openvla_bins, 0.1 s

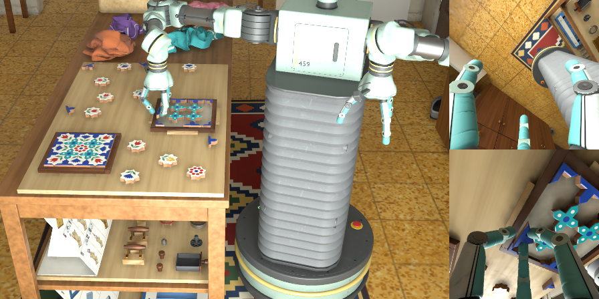R -214 -130 1982, -1 84 54, 100 2 -1, 22, tips 0 -25 145, 14 7 146, -14 7 146. L 389 -69 1583, -1 84 54, -96 -16 23, 142, tips 0 82 147, 71 -41 147, -71 -41 147. Base. Camera 1018, 1 -84 -54

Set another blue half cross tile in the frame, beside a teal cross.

128 128 128 128 128 128 16 128 125 128 128 128 128 128 128 128 128 128 128 128 128 128 255 128 128 128 128 128 128 128 128 128 128 128 128
